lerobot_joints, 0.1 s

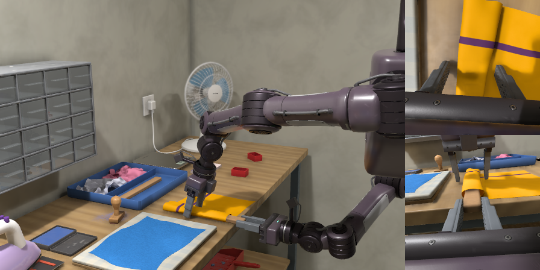R joints -3 8 -64 81 70 7 -163, 464 -39 828, 100 -9 2, -9 -100 0, 27. L joints 83 -11 -112 39 -62 -1 -39, 628 -52 839, 27 -1 -96, -5 -100 0, 70. Torso joints 739. Base. Camera 75 1174 1405, 38 -89 -24, -92 -39 -1
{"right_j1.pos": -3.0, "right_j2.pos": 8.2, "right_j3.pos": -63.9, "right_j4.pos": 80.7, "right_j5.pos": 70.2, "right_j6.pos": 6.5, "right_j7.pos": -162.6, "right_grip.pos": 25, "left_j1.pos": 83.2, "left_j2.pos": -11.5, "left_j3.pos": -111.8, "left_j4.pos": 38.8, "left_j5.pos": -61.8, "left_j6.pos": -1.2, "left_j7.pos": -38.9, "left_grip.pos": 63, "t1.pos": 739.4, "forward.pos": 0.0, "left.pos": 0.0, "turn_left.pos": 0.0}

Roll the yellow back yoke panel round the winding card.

{"right_j1.pos": -2.9, "right_j2.pos": 8.2, "right_j3.pos": -63.9, "right_j4.pos": 80.7, "right_j5.pos": 70.1, "right_j6.pos": 6.6, "right_j7.pos": -162.6, "right_grip.pos": 19, "left_j1.pos": 82.2, "left_j2.pos": -14.0, "left_j3.pos": -113.3, "left_j4.pos": 33.1, "left_j5.pos": -59.4, "left_j6.pos": -0.9, "left_j7.pos": -40.8, "left_grip.pos": 63, "t1.pos": 739.4, "forward.pos": 0.1, "left.pos": -0.1, "turn_left.pos": 0.0}
